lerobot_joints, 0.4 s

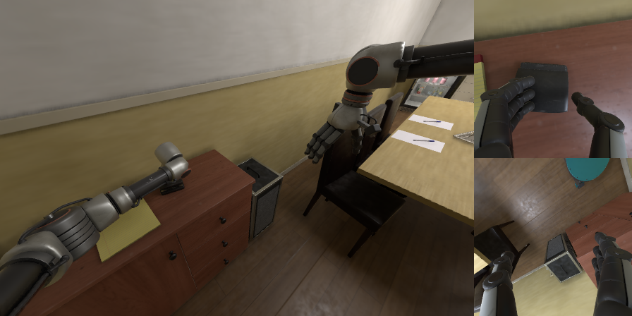R joints -25 131 34 114 124 -77 -49, 505 -384 354, 0 0 -100, 0 100 0, 126, tips 0 -75 145, 23 74 147, 0 74 147, -23 74 147. L joints 66 15 -76 65 38 -75 157, 806 173 79, 48 14 -87, 27 -96 -1, 60, tips 0 40 145, 23 -38 147, 0 -38 147, -23 -38 145. Torso joints 701. Base. Camera 133 -16 647, 79 -14 -59, -18 -98 0
{"right_j1.pos": -25.1, "right_j2.pos": 130.9, "right_j3.pos": 34.0, "right_j4.pos": 114.4, "right_j5.pos": 124.4, "right_j6.pos": -77.5, "right_j7.pos": -48.6, "right_grip.pos": 100, "right_thumb_x.pos": 0.0, "right_thumb_y.pos": -75.3, "right_thumb_z.pos": 145.1, "right_index_x.pos": 23.0, "right_index_y.pos": 73.6, "right_index_z.pos": 146.7, "right_middle_x.pos": 0.0, "right_middle_y.pos": 73.6, "right_middle_z.pos": 146.7, "right_ring_x.pos": -23.0, "right_ring_y.pos": 73.6, "right_ring_z.pos": 146.7, "left_j1.pos": 66.3, "left_j2.pos": 14.7, "left_j3.pos": -75.5, "left_j4.pos": 64.6, "left_j5.pos": 38.3, "left_j6.pos": -75.0, "left_j7.pos": 157.2, "left_grip.pos": 48, "left_thumb_x.pos": 0.0, "left_thumb_y.pos": 40.1, "left_thumb_z.pos": 145.0, "left_index_x.pos": 23.0, "left_index_y.pos": -37.6, "left_index_z.pos": 146.9, "left_middle_x.pos": 0.0, "left_middle_y.pos": -37.6, "left_middle_z.pos": 146.9, "left_ring_x.pos": -23.0, "left_ring_y.pos": -38.0, "left_ring_z.pos": 144.8, "t1.pos": 701.4, "forward.pos": 0.0, "left.pos": 0.0, "turn_left.pos": 0.0}

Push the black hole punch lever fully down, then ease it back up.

{"right_j1.pos": -25.1, "right_j2.pos": 130.8, "right_j3.pos": 33.9, "right_j4.pos": 114.4, "right_j5.pos": 124.4, "right_j6.pos": -77.4, "right_j7.pos": -48.6, "right_grip.pos": 100, "right_thumb_x.pos": 0.0, "right_thumb_y.pos": -75.3, "right_thumb_z.pos": 145.1, "right_index_x.pos": 23.0, "right_index_y.pos": 73.6, "right_index_z.pos": 146.8, "right_middle_x.pos": 0.0, "right_middle_y.pos": 73.6, "right_middle_z.pos": 146.8, "right_ring_x.pos": -23.0, "right_ring_y.pos": 73.6, "right_ring_z.pos": 146.8, "left_j1.pos": 65.2, "left_j2.pos": 13.9, "left_j3.pos": -75.7, "left_j4.pos": 61.7, "left_j5.pos": 38.0, "left_j6.pos": -72.0, "left_j7.pos": 156.6, "left_grip.pos": 48, "left_thumb_x.pos": 0.0, "left_thumb_y.pos": 39.9, "left_thumb_z.pos": 145.1, "left_index_x.pos": 23.0, "left_index_y.pos": -38.0, "left_index_z.pos": 146.9, "left_middle_x.pos": 0.0, "left_middle_y.pos": -38.0, "left_middle_z.pos": 146.9, "left_ring_x.pos": -23.0, "left_ring_y.pos": -39.0, "left_ring_z.pos": 148.3, "t1.pos": 700.5, "forward.pos": -0.1, "left.pos": 0.0, "turn_left.pos": 0.0}
